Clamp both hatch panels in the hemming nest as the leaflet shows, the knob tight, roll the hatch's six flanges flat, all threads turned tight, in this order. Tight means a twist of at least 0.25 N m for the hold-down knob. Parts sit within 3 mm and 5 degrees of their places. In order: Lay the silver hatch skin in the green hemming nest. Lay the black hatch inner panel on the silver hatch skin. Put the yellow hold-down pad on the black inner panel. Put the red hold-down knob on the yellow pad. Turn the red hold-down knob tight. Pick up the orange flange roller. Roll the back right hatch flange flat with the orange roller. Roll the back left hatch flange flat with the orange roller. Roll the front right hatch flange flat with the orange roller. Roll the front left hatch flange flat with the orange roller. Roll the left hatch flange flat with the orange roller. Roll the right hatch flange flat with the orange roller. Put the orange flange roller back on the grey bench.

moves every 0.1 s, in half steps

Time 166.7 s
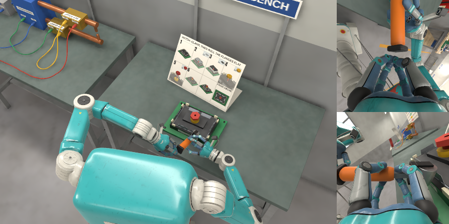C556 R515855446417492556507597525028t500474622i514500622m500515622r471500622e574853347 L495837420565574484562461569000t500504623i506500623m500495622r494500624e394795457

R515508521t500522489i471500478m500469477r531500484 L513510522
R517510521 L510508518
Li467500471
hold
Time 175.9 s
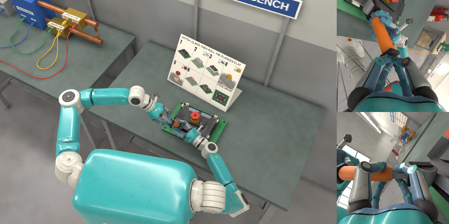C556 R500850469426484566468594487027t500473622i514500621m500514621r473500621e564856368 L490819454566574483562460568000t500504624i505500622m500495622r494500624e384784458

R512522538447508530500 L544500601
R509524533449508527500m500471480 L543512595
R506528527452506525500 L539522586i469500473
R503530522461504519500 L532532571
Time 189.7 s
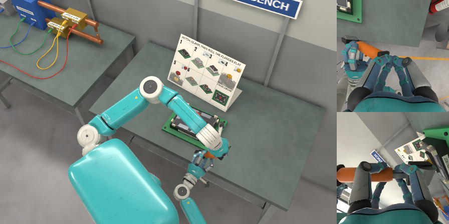C556 R534842417557491582419512557027t500474622i515500622m500514622r473500621e534855310 L549810402539592510582461542000t500505624i505500623m500495622r495500624e476754447

L500498502
R497494503502498500500 L495496503
hold
R497496497
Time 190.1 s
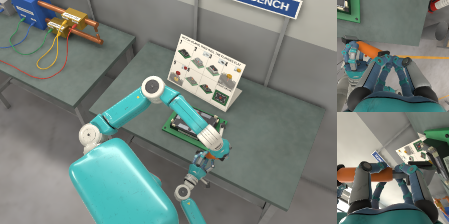C556 R535842417557491582419512558027t500474622i515500622m500514622r473500621e533855309 L549810402539592510582461541000t500505624i505500623m500495622r495500624e477754447

hold
R498496500
hold
hold
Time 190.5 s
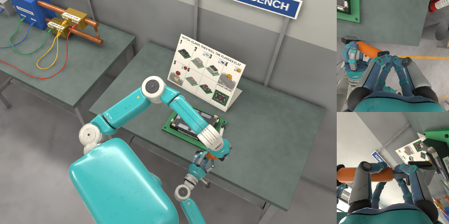C556 R535842417557491582419512558027t500474622i515500622m500514622r473500621e533855309 L549810402539592510582461541000t500505624i505500623m500495622r495500624e477754447

hold
R498496498 B500500500
B505500502
B518500509
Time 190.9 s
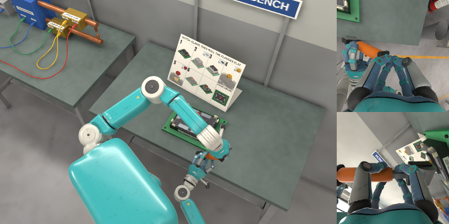C556 R535842416558490581420512558027t500474622i515500622m500514622r473500621e533855308 L549810401539591510583460540000t500505624i505500623m500495622r495500624e478754447

B533500520
B545502534
R506498509 L506502511 B553503542
R498494502 B556504542
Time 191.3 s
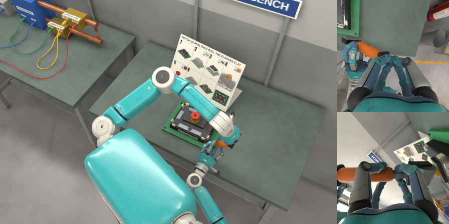C556 R546843432553491584416512554027t500474622i515500622m500514622r473500621e549855324 L561811418538592512580461545000t500505624i505500623m500495622r495500624e487754460

B555505536
B549506527
B538507516
R497492495 L494494493 B524508502
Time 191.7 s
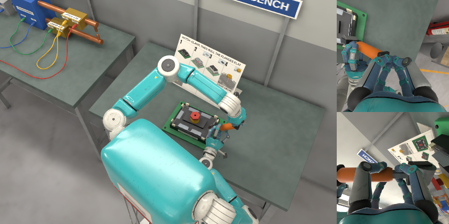C556 R554843456542491590410512543027t500474622i515500622m500514622r473500621e569855347 L571811444536592516574461555000t500505624i505500623m500495622r495500624e491754475

hold
hold
L497496495
hold
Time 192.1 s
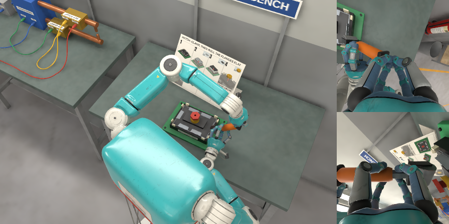C556 R556842454544491589412512545027t500474622i515500622m500514622r473500621e570855347 L572810441537592515575461552000t500505624i505500623m500495622r495500624e495754476

hold
hold
hold
hold
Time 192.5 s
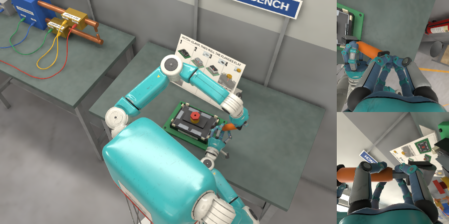C556 R556842454545491589412512546027t500474622i515500622m500514622r473500621e570855347 L573810441537592515576461552000t500505624i505500623m500495622r495500624e495754476

hold
hold
R507502505504500499500 L506504501 B500500500
R515508511508498498500 L517510503502500502500
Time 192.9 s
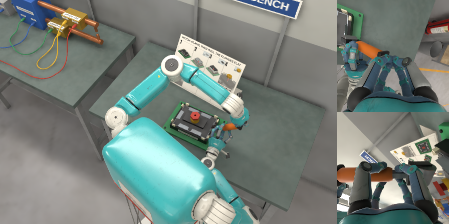C556 R557843455545490589412512546027t500474622i515500622m500514622r473500621e570855347 L574811442537592515576461552000t500505624i505500623m500495622r495500624e496754477

R525522523511494506500 L543512501519500510500
R531530528513490514500 L560514493530502518500
R529530529514488519500 L558530502523502513500
R523528530513486522500 L546550525
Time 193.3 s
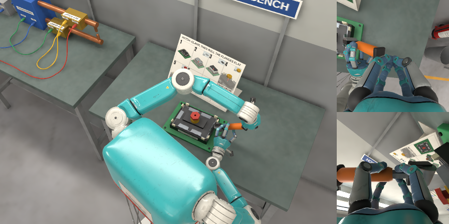C556 R564850461540485590408498540027t500474622i515500622m500514622r473500621e572854348 L586818443528592529580461546000t500505624i505500623m500495622r495500624e506759462

R510520528509484521500 L528550537502500500500
R504508520506486517500m501470479 L512534528
Rm501470479 L504514509
R498494498m501470479 L498500500
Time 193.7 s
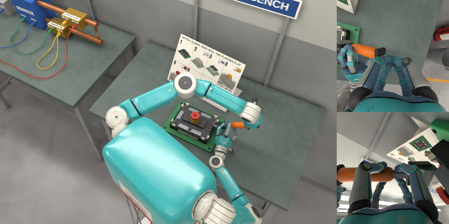C556 R566853465534485593406487533027t500474622i515500622m500514622r473500621e573853349 L589825448528591529580461546000t500505624i505500623m500495622r495500624e508765462

Rm501470479
Rm501470479
Rm501470479
R498494498m501470479
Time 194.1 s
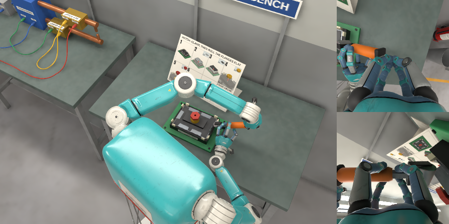C556 R565853465534485593406487533027t500474622i515500622m500514622r473500621e573853349 L589825449528591529580461545000t500505624i505500623m500495622r495500624e508765462

Rm501470479 L498494498
Rm501470479 L498492498
Rm501470479
Rm501470479
Rm501470479
Rm501470479
R498496498m501470479 L498498498
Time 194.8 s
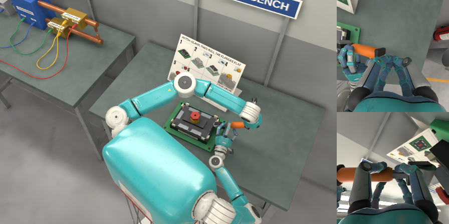C556 R565853465534485593406487533027t500474622i515500622m500514622r473500621e573853349 L589825449528591529580461546000t500505624i505500623m500495622r495500624e508765462

R496498499m501470479 L496500499
R494500499m501470479 L494502501
R490504502502500500500m501470479 L490504502
R489508504m502470479 L486508503
